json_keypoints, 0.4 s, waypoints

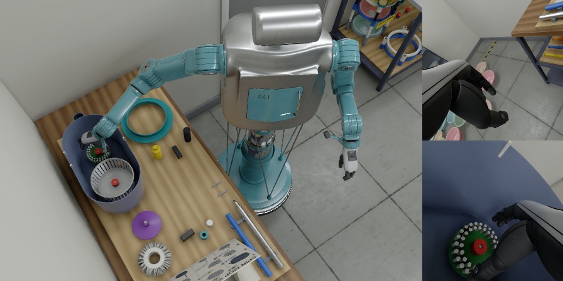R 127 -749 98, 1 5 -100, -22 -97 -5, 96, tips 15 -12 123, 24 106 124, 7 106 125. L 319 280 188, 0 0 -100, -99 -13 0, 22, tips 15 -21 124, 15 -72 125, 6 -43 74. Base. Camera 979 -244 1775, -46 0 -89, 3 100 -2
{"right": {"points": [125.6, -754.8, 217.4, 139.7, -692.1, 100.6, 113.6, -805.0, 94.5], "thumb": [14.8, -11.9, 123.1], "index": [23.7, 106.5, 123.8], "middle": [6.7, 106.1, 125.0]}, "left": {"points": [319.8, 279.8, 308.0, 298.5, 277.0, 188.1, 340.1, 282.6, 187.9], "thumb": [14.8, -20.8, 124.2], "index": [15.1, -72.4, 125.0], "middle": [6.1, -43.2, 74.2]}, "base": [0.0, 0.0, 0.000]}

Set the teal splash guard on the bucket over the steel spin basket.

{"right": {"points": [121.8, -751.1, 230.8, 134.8, -693.4, 113.8, 111.0, -796.2, 108.2], "thumb": [14.8, 0.6, 124.0], "index": [23.7, 93.8, 125.0], "middle": [6.7, 97.1, 125.0]}, "left": {"points": [319.6, 279.8, 308.5, 298.3, 277.0, 188.6, 339.9, 282.6, 188.4], "thumb": [14.6, -20.5, 124.3], "index": [14.9, -72.6, 125.0], "middle": [6.1, -42.9, 74.1]}, "base": [-0.4, -0.2, 0.000]}
